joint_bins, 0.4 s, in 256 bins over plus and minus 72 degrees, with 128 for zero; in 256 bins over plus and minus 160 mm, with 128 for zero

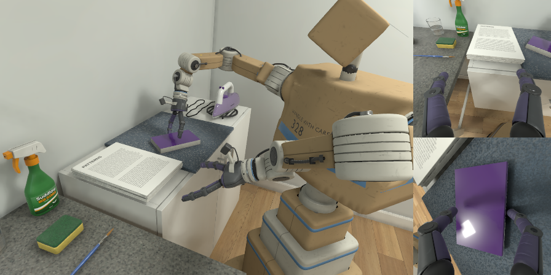R joints 122 76 -119 97 -65 21 -161, 410 -433 52, 25 37 -89, 15 -93 -34, 96, tips 0 -56 146, 0 57 146. L joints 110 10 -123 121 -16 -55 -131, 449 -41 97, 68 -58 -45, -62 -78 8, 126, tips 0 75 146, 0 -74 147. Torso joints 387. Camera 655 513 533, -34 -82 -45, -93 36 5

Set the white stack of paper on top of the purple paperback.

133 126 128 117 119 134 119 190 128 128 128 128 127 128 115 106 98 107 203 124 76 255 128 128 128 128 128 128 128
